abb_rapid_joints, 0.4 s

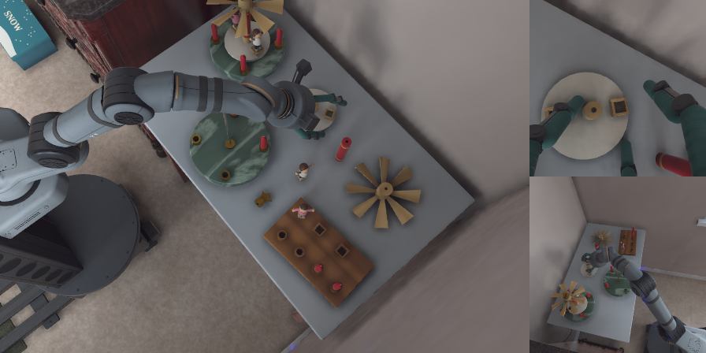R joints 21 16 42 64 11 46 52, 752 -367 35, 61 -14 -78, 70 -35 62, 93. Torso joints 510. Camera 323 -652 1051, 20 23 -95, 77 -63 0
MoveAbsJ [20.9,15.6,42.5,63.7,11.2,46.1,51.8], vmax, fine, tool0;
g_MoveTo 93.0;
Set_torso [510.0];

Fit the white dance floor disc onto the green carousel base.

MoveAbsJ [21.0,15.5,42.8,63.5,11.4,46.1,51.7], vmax, fine, tool0;
g_MoveTo 77.3;
